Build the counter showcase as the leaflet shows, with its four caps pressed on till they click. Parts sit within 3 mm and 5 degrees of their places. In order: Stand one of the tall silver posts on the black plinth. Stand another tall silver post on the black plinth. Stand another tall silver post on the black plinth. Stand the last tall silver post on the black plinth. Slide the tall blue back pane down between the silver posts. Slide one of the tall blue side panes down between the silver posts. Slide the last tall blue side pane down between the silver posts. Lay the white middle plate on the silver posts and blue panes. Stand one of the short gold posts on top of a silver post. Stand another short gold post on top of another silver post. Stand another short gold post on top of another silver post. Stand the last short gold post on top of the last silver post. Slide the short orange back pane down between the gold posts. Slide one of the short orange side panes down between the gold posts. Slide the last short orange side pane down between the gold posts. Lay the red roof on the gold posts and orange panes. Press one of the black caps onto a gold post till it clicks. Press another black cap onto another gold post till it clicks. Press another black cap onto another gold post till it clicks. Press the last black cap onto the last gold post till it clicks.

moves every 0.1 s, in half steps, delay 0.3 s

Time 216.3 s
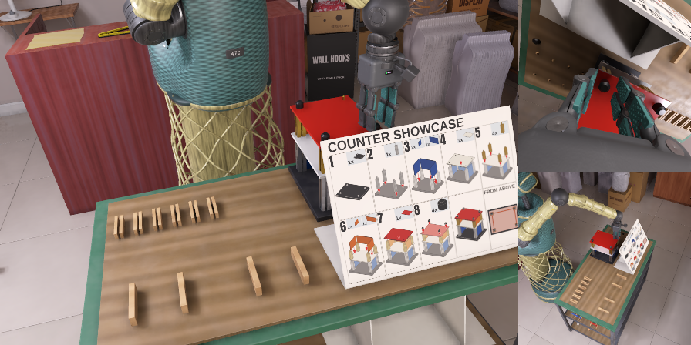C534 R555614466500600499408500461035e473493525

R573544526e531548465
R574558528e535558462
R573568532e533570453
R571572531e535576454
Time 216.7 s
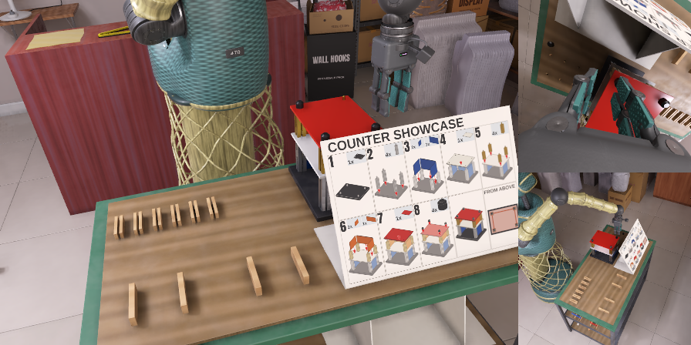C534 R564609470500600499408500461035e475495525

R570572527e535580456
R570572527500498498500e538586458
R572574529e541592465
R572574529500500500500e539600466
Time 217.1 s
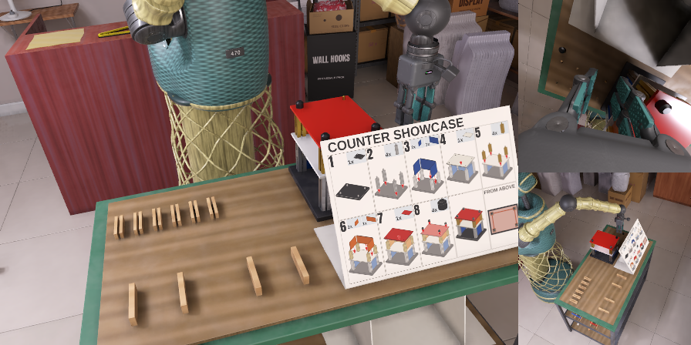C534 R580623476500600499408499461035e483510516

R570574529e541602475
R568574529e540606481
R566574528500498498500e539612487
R560574525e538612493
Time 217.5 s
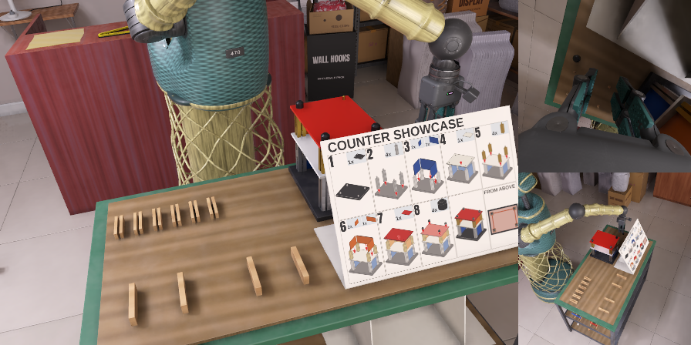C534 R596639482500600499408499461035e492530508

R543564518e529586499
R524548513e516554501
R509526506e506524501
hold
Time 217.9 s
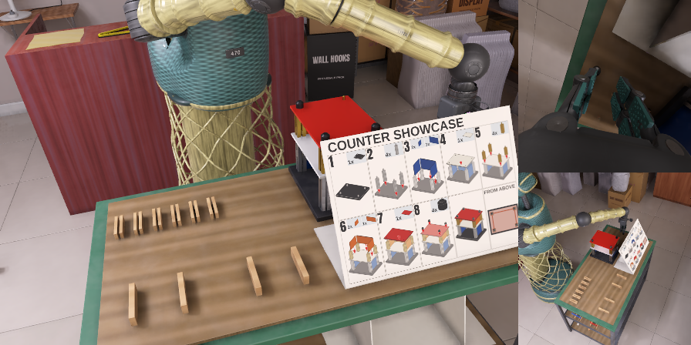C534 R610655487500600500408500461035e501554505

hold
hold
R501516496
R501534494
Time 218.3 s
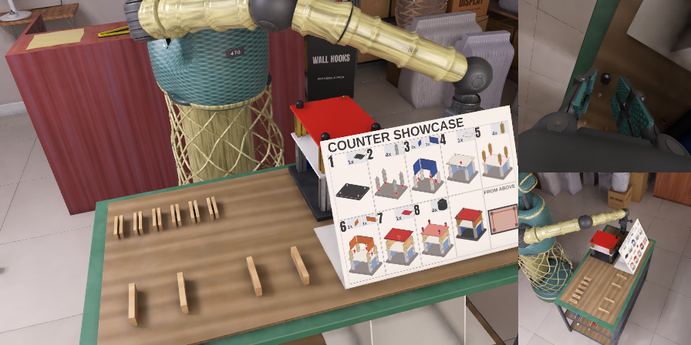C534 R614662489500600499408500461035e503562506

R501540496
R500534500
R500520502
hold
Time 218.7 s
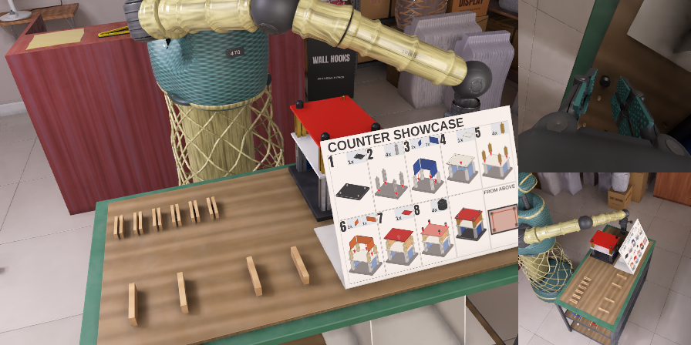C534 R614665488500600499408500461035e504564506

hold
R500500500500500500472
hold
hold
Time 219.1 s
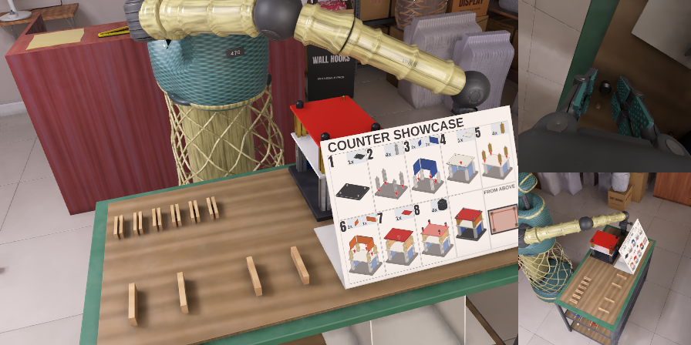C534 R614670488500600499408500460035e505567506

hold
R500496500
R498478500
R498456500
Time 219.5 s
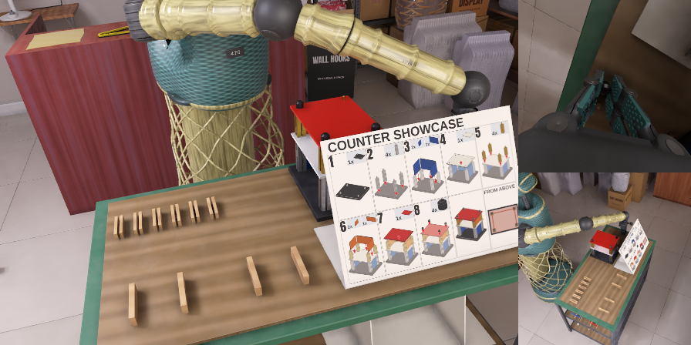C534 R614670488500600499408500460016e505567506

R500440500e491468496
R500434500
R496432501
R489428504
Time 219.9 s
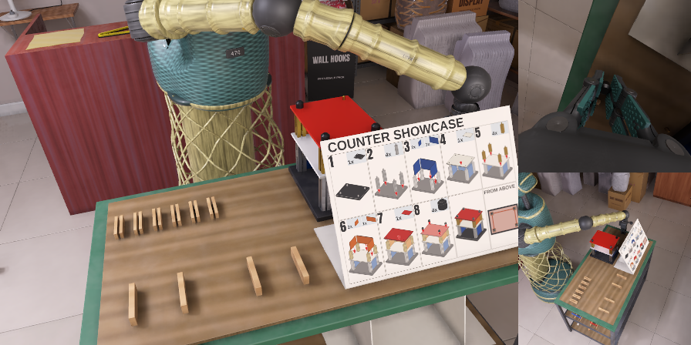C534 R614665488500600499408500461015e504564506

R474428507e470442488
R457430512e457434480
R438440519
R422446524
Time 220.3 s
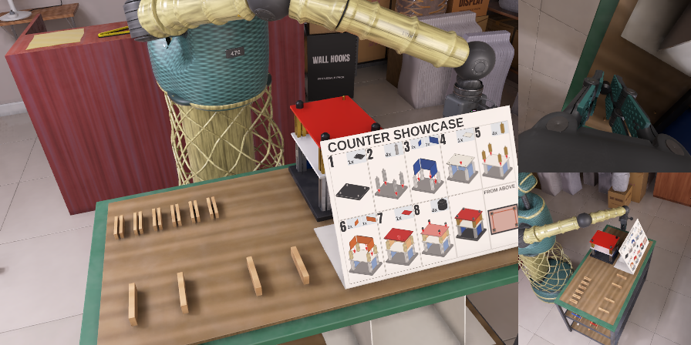C534 R613650489501600499408500460015e501554506

R414452527
R409454528e424426480
R410456526e424434482
R412456526e425434488
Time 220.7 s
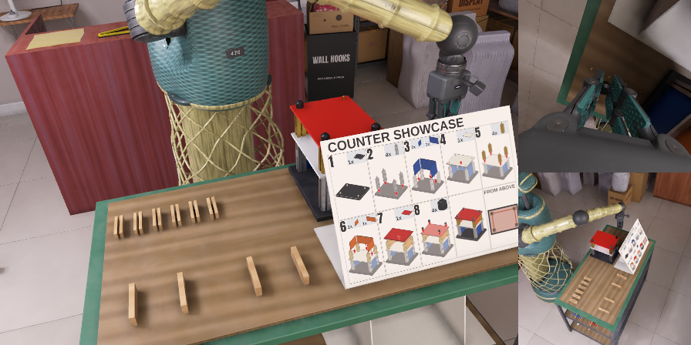C534 R600637493501600499408501460015e488536501

R411454528e424436492
R413454529e423440496
R412454526e423442500
R412454526e420446502
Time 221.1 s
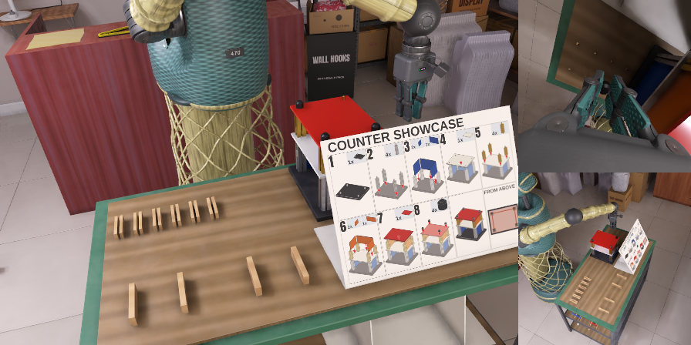C534 R581627499502600499408501460015e472520498

R412456526e420450504
R414458525e422454506
R427470521e436464505
R444484518e453478502
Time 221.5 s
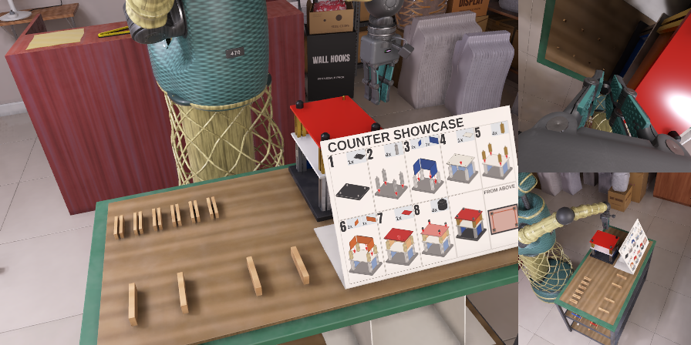C534 R561617505502600499408501460015e454506498

R470506509
R489522502
R500520500
hold
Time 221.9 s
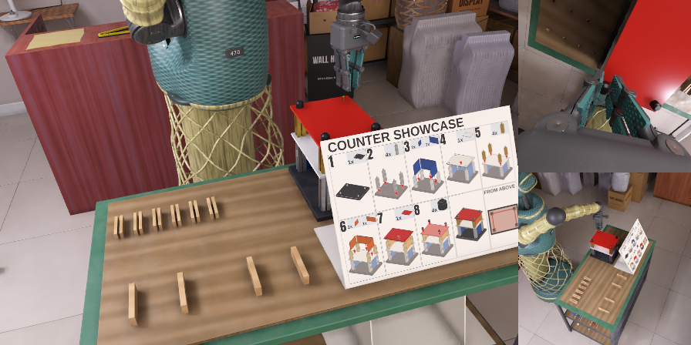C534 R545610509502600499408501460015e440498499

hold
hold
R500506498
R500514498
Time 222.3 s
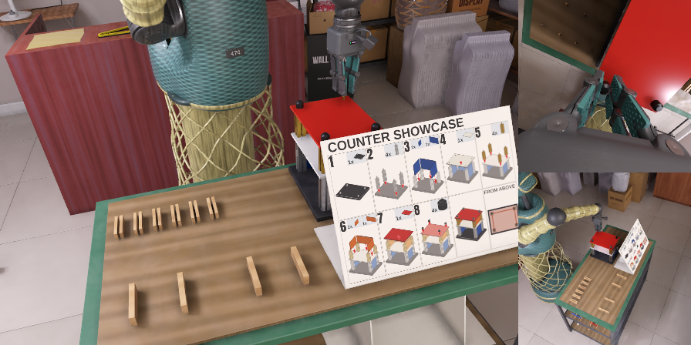C534 R544613510501600499408501460015e440499498

R500518500
R500518500
R500518500
R500520500e507512493
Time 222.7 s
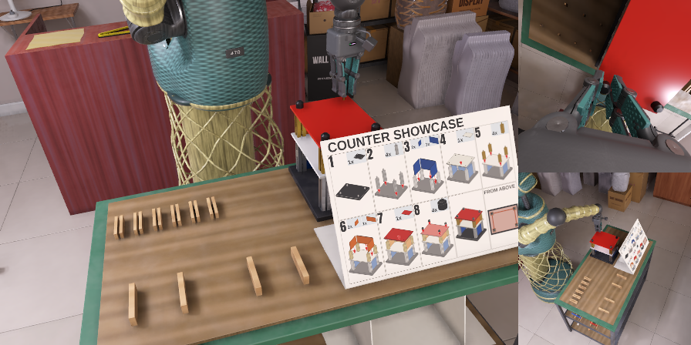C534 R544615509501600499408501460015e440499498

R500520500
R500526500
hold
hold
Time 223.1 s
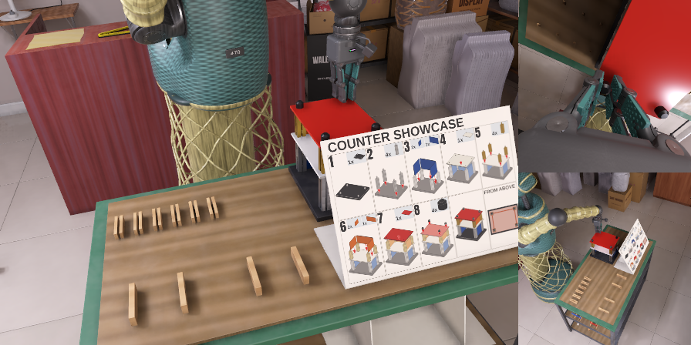C534 R544618509501600499408501460015e442500497

R500514500
R500506500502500502520
R500504500
R500504500500500500500
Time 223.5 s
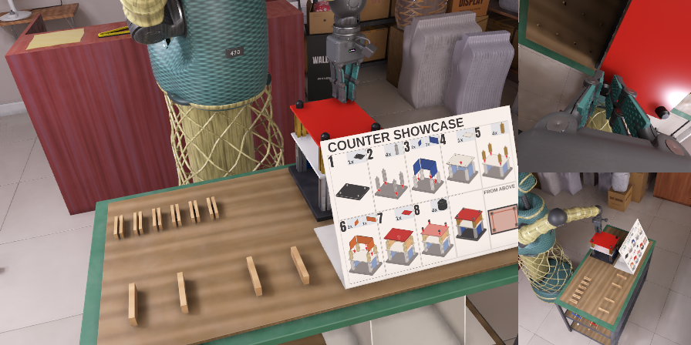C534 R544618510501600499408501460015e442501497

hold
R500496500
R500480500
R500460502500500500504e483488503
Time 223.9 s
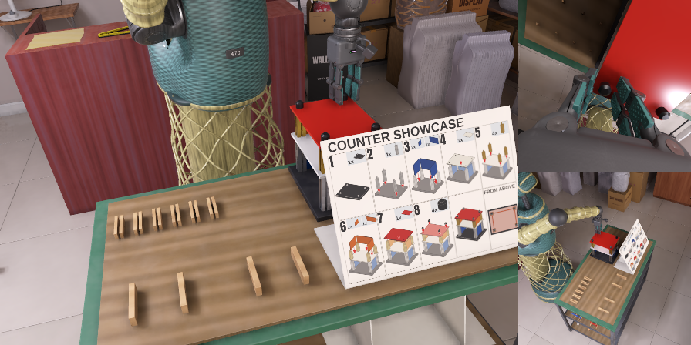C534 R544619509501600500408501460035e442501497

R497440506e474480507
R492428509500500500519e469474515
R484426519e464468520
R475432534500500500528e461466523
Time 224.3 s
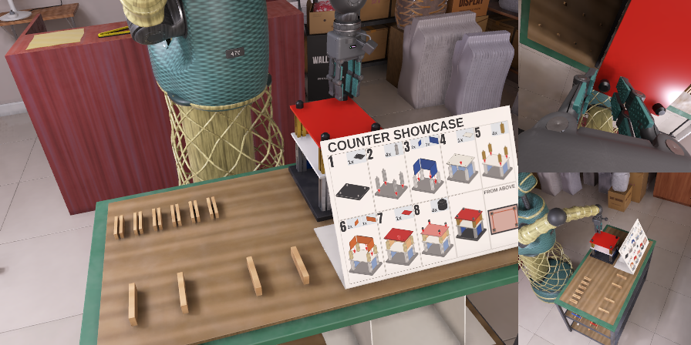C534 R544614510501600499408501460038e440499498

R468442543e461466523
R465452546502500500532e461470523
R465460546e465474522
R467462545502500502522e466476520
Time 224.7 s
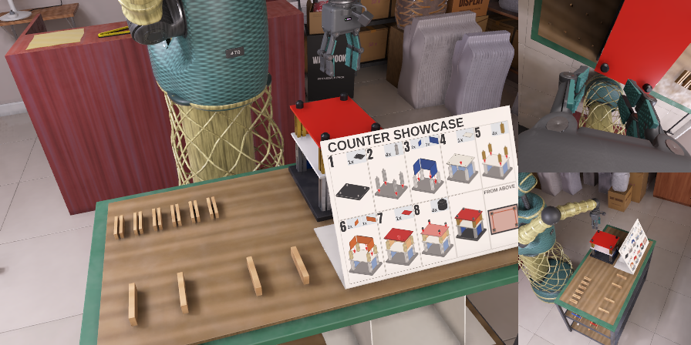C534 R541601513501600499408501460061e432492502

R473468536e474482518
R481480525e481488513
R492490513e491494504
R497498504500500500500e498498500
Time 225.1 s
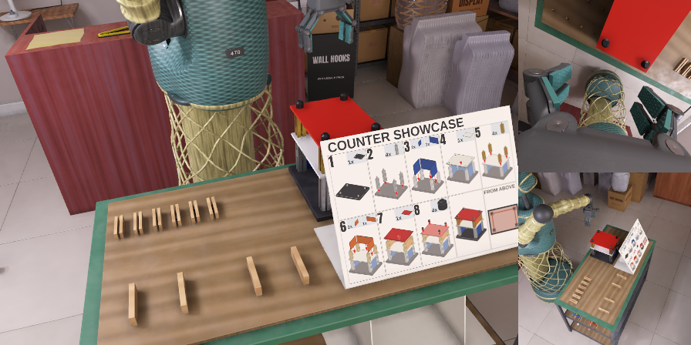C534 R533589524501600499408501460110e424486507

hold
hold
hold
hold
